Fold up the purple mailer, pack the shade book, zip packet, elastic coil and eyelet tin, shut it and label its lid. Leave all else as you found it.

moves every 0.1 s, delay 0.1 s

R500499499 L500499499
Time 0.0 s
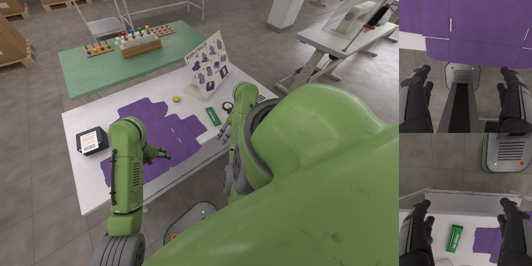C557 R540651353500600500422500437126t518426647i518574647m482574647r482426647e531616281 L448646307500600500578500563126t518574647i518426647m482426647r482574647e452611235 E461557

L489499493500496500500
L471500485500490500500
L460500480500486500500
L457499479500485500500
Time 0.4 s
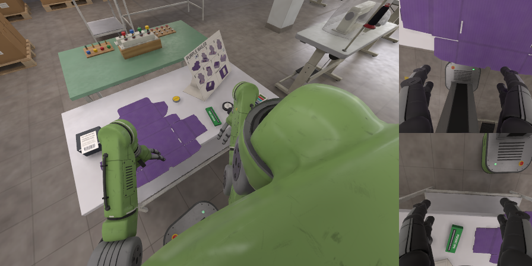C557 R540651353500600500422500437126t518426647i518574647m482574647r482426647e530616281 L440646303500600500571500570126t518574647i518426647m482426647r482574647e450611232 E461557

L456499479500485500500
L457500479500486501500
L458500479500486501500
L457500479499485501500
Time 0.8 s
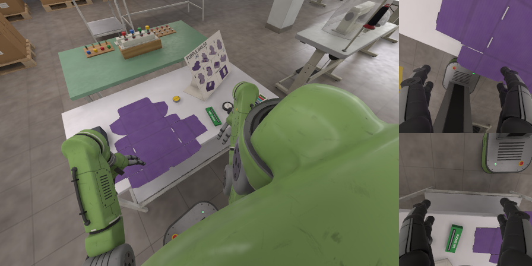C557 R540651353500600500422500437126t518426647i518574647m482574647r482426647e531616282 L419646294501600501552499585126t518574647i518426647m482426647r482574647e446611227 E461557

L457500479499485501500
L457499479500485501500
L457499479500485501500
L457500479500486501500
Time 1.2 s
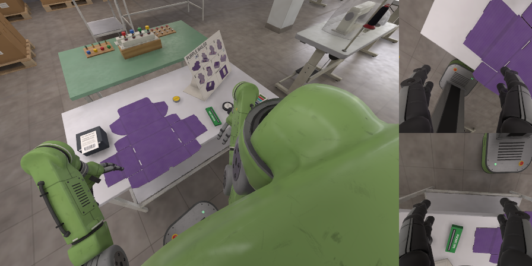C557 R541651353500600500422500437126t518426647i518574647m482574647r482426647e531616282 L400646285501600500531499595126t518574647i518426647m482426647r482574647e442611226 E461557

L469500484499490500500
L486499492500495501500
L498499498500499501500
hold
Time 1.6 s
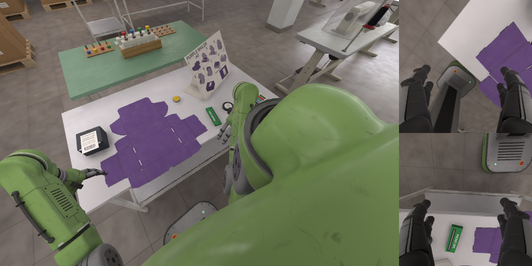C557 R541651353500600500422500437126t518426647i518574647m482574647r482426647e531616281 L392646281500600500522499598126t518574647i518426647m482426647r482574647e440610226 E461557

hold
hold
R500497499 L500497499
R500490499e500491500 L500490499e499492501
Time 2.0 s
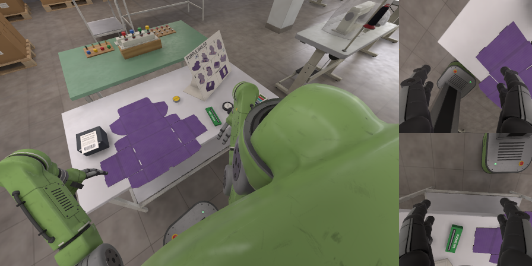C557 R541651353500600500422500437126t518426647i518574647m482574647r482426647e531616281 L392646281500600500522500597126t518574647i518426647m482426647r482574647e440610227 E461557

R500482499e500483500 L500482499e499484501
R501475499e500477500 L500475499e500477501
R501475498e500477500 L501475499e500476500
R500477499e500477500 L501477499e500477500
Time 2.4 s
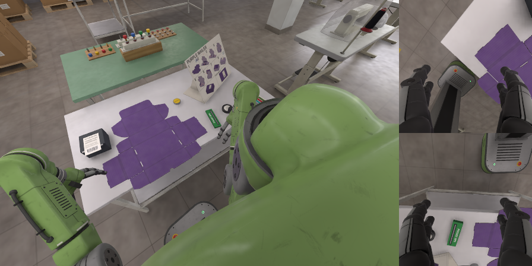C557 R541649353500600500422500437126t518426647i518574647m482574647r482426647e531615281 L392644281500600500522500597126t518574647i518426647m482426647r482574647e439609227 E461557

R500479499e500479500 L501479499e500479500
R500482499e500483500 L500483499e500483500
R501490499e499489499 L500490499e500489500
Re500496500 Le500497500
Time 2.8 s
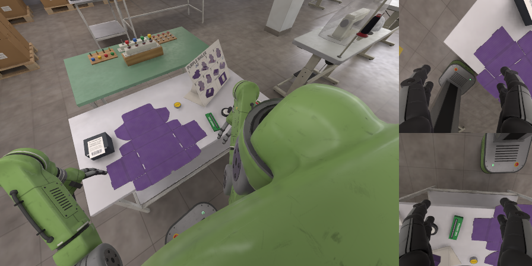C557 R540650353500600500422500437126t518426647i518574647m482574647r482426647e531615281 L392645281500600500522500597126t518574647i518426647m482426647r482574647e440610227 E461557

Re499500499 Le500500500
R500499499e499500499 Le500499500
hold
hold
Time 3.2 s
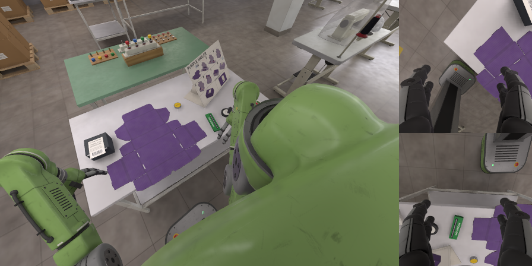C557 R541650353500600500422500437126t518426647i518574647m482574647r482426647e531615281 L392645281500600500522500597126t518574647i518426647m482426647r482574647e440609227 E461557

B502495500
B506485499
B511471498
B515459498
